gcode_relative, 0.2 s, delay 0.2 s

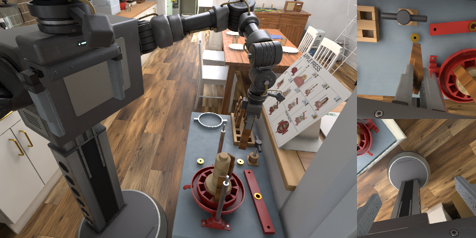R 341 -183 1316, 0 0 -100, 0 -100 0, 110. L 507 356 997, 0 0 -100, 26 -97 0, 11. Base. Camera 607 -345 1502, -42 68 -60, 85 53 1

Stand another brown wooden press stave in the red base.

T2 G91 G1 X13.0 Y-49.6 Z-3.7 A0.1 B0.1 C-19.6 S0.0
